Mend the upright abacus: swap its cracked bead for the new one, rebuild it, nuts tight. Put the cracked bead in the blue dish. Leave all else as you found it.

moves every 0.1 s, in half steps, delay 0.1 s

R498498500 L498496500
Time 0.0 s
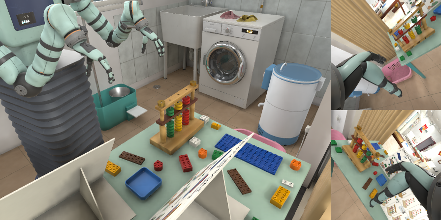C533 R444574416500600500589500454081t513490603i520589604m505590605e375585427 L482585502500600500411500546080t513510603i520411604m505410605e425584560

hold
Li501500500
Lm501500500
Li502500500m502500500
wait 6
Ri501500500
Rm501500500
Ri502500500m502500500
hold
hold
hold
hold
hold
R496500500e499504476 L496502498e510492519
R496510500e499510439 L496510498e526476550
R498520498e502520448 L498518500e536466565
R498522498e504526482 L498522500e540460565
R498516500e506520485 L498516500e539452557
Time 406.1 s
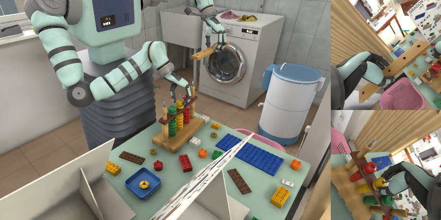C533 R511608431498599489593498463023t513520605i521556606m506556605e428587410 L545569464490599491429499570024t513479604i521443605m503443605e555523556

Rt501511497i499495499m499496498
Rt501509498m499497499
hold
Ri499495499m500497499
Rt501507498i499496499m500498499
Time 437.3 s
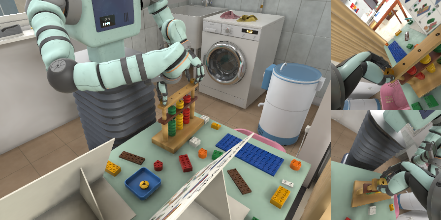C533 R496595412500600500483500599016t515523604i522552605m503551605e431559384 L525595449501600500422500563017t514476604i520446605m505445605e522589528

R502498504500536500500 L500500504500538502500
R501498506500536500500e475522503 L500498504500538502500
R502498504500538500500 L500500504500538500500
R502498504500538500500t499527490 L500500504500538500500
R501498506500538500500 L500498504500538502500
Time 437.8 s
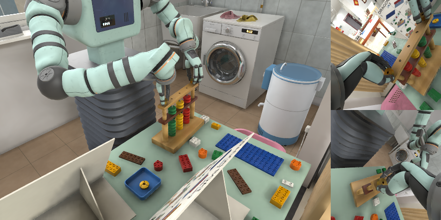C533 R497595412500600500516500599016t515523604i521552605m503551605e425563384 L525595450501600500447500585017t514476604i520447605m505445605e531583534

R501498506500540498500 L500498504500542502500
R502498504500564500500 L500500504500566500500
R500498504500590500500e444530509 L500500504500590500500
R500498504500600498500 L500498504500600502500e533460508
R500498502500602498500 L500498504500602502500
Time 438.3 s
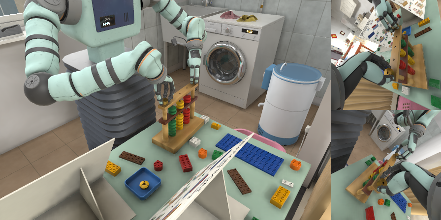C533 R497595412499600499574501568016t512522605i521551605m503551605e411569385 L525595450501600500511499599017t513476604i520447605m505445605e541573541

R500498502500602498500e475530521 L502498502500602502500e526470467
R500498502500602498500 L502498502500602500500
R500498502500602500500e516538536 L500498502500602500500
R500498502500602500500 L500498502502602500500
R500498502500602500500 L500498502500602500500e512468419
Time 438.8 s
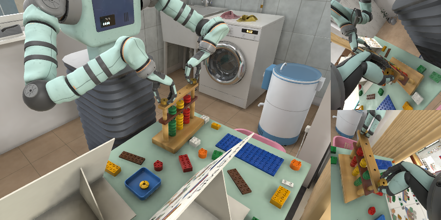C533 R497595412499600500599501486016t510523604i521551605m503552605e409576390 L525595450500600500584500554017t513476604i520447605m505445605e546566532

R500498502498604500500e563562592 L500498502500602500500
R500496502498604500500 L500498502500602498500
R500496502498596500500 L498498502500594498500
R500498504496558502500 L498496502500558498500
R500498504498520502500t505527490i497489496m502484492
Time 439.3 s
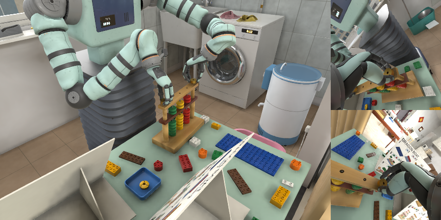C533 R497595412500600501540501409016t510523604i521551605m503553605e427593424 L525595450499600500590500457017t513476604i520447605m505445605e548554509

R498496504
L498498502
Rm498484493 L498498502500500500500
hold
Rt504521493i497492497m497487494 Lt501479493i498510497m500511496
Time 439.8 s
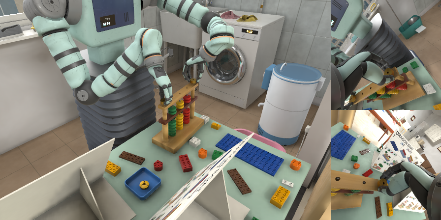C533 R497595412500600500537500407017t510523604i521551605m508554606e427593425 L525595450500600500589500454017t513476604i520447605m505445605e548554508

Rt502507498i499497499m500495498 Lt500493498i499503499m500504499
R500496502498496500500t500499500i501500500m501500500 L498496502500496500500t500501500i500499500m500499500
R500494502498482500500t500499500i501501500m501501500 L500494502500482500500t500501500i500499500
R500492502500464500500t501498500i500502500m501501500 L500494502500464500500t500501500i500498500m500498500
R500492502502438500500t501498500i500503500m501502500 L498494502500438500500t500502500i500498500m500498500e499530544
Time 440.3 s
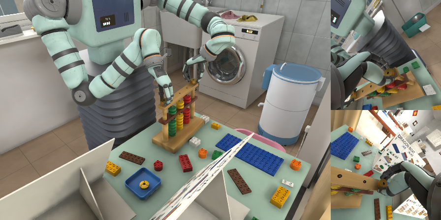C533 R498594412500600499550499413022t510520605i521552605m509557606e425591418 L525595450500600500594500467022t512479605i520445605m506443606e549555511

R498496500502412500500t501495500i500507500m500505499 L498494502500412500500t500505500i500494500m500495500
R494496499502402500500t501492500i500511500m499509499 L498496502500402500500t500507500i500491500m500491499
R494494499502400500500t501493500i499509500m497507500 L498498500500402500500e489538575
R498494500502398500500t501497500m497503500 L498498502498400500500m500497500
R498496498502398498500t501501500e467458460 L498498502498400500500m500501500e481530570
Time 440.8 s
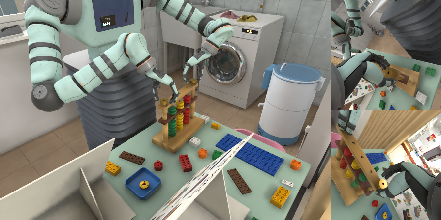C533 R497594412499600499597501476038t512513605i521563605m507565605e412577391 L525594450500600501589500546037t512485605i520436605m506434605e548563527

R498496498502400498500 L500498502498400500500
R498496500502400498500e507468477 L498498502500400500500e478526546
R500496498502400500500 L496498502500400500500
R500496498502400500500e546474489 L496498500498400500500e474530511
R498496500502398500500 L498498500498400500500
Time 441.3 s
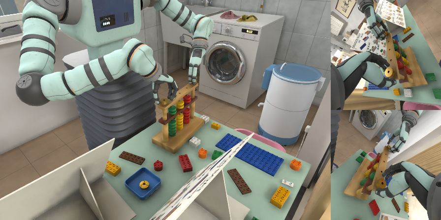C533 R497594412500600499568501573037t513514605i520564605m506564605e413565382 L525594450499600501503499600038t512486605i520436605m506436605e541572542

R498498502502398500500 L498498502500400498500e468542468
R500498500500400500500 L496498502500400498500
R500498500500398500500 L496498500500398498500e438560428
R498498502500398502500 L498498500500400498500
R498496502500404502500 L498498500500404496500e356582408
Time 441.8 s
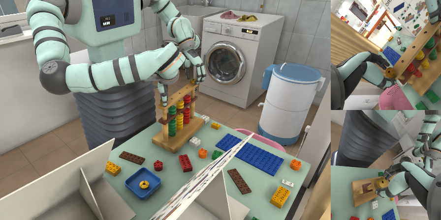C533 R497595412500600500487500599037t513514605i520564605m506564605e429558383 L525595450498600500425499566038t512486605i520436605m506436605e531582532

R500498502498426500500 L494500499502428496500
R498500502498452500500 L492500501502454496500
R498500502500478500500 L496500502502478496500
R500498502500494500500
hold
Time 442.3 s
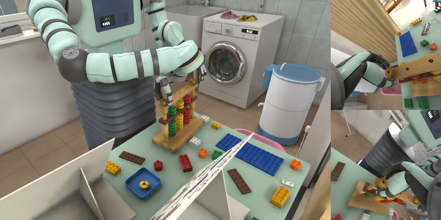C533 R497595412500600500442500581037t513514605i520564605m506564605e442551386 L525595450499600500403499523038t512486605i520436605m506436605e503596516

hold
R500498502t500503500i500497500m500497500 Lt500496500i500503500m500503500e494500497
R500498502t500505500i500495500m500495500 L496498502t500494500i500505500m500505500
R500498502t500505500i500495500m500495500 Li500506500
Rt500505500i500495500m500495500 Lt500495500i500506500m500505500
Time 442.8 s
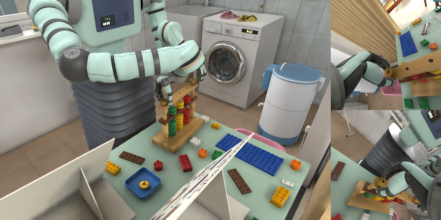C533 R497595412500600500442500581029t513518605i520560605m506560605e442551386 L525595450500600500403500523029t513481605i520440605m506440605e502596515

Rt500505500i500495500m500495500 Lt500495500i500506500m500505500
Rt500505500i500495500m500495500 Lt500495500i500506500m500505500
Rt500505500i499500500m500495500 Lt500495500i499500500m500505500
Rt500502499i499497499m499498499 Lt500497499i499503499m500501500
Rt501508497i499494498m499496498 Lt501491497i499507498m499503498
R500498502500502500500t501512496i499492498m499495497 L500498502500502500500t501486495i499510497m499506497
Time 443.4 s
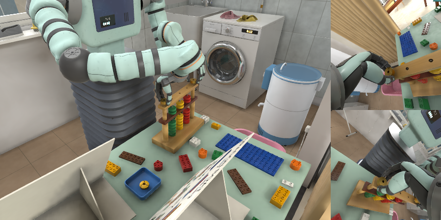C533 R497595412500600500442500581022t513522605i520558606m506556606e442551386 L525595450500600500403500523021t513477605i520443606m506444606e502596515

R500496502500514500500t501511497 L500498502500512500500t501489497i499508498m500505498
R498496502498530500500m500495498e482518498 L500496500500530500500t501489497i499508498
R498496502498562500500 L498496500500562500500t501488497
R500496502500592500500 L498496502500592500500t501487496i499509498m500505498
R500496502500604500500t501512497 L498496504500604502500t502485496m500506498
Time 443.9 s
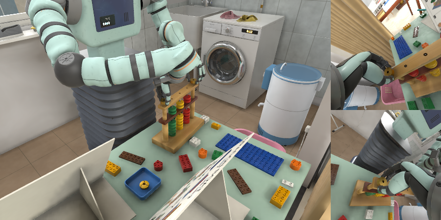C533 R497595412500600499466501594020t512523604i520556605m505555605e437555385 L525596450501600500412500548019t512477604i521444605m505445605e517591523

R498496502500606498500 L498496502500606504500t503484495i498510497
R496496502500604498500t501514496i499493498m500496499e420540496 L498494502500608502500e557438563
R496496503502604498500t502516495i498492498m500495498 L498494504500608502500
R498496504500604498500t502517495 L498494502500606504500e532456520
R500496502500604498500e452526510 L500494502498606504500
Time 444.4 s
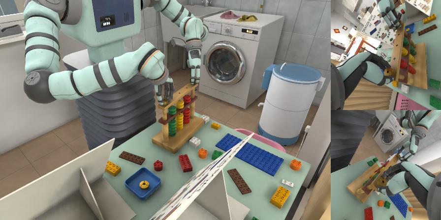C533 R497595412499600499569501572019t512523604i520555605m505554605e411566382 L525596450501600502504498600019t512476604i520444605m505445605e544569542

R500496504500604498500t503516495 L500496500498606502500
R498496504500606498500e491532523 L500494500500606502500e520474448
R498496504500606498500 L500494500500606502500
R498498504498604500500e535542543 L498496500500606500500
R500498504498604500500 L498494502500606500500
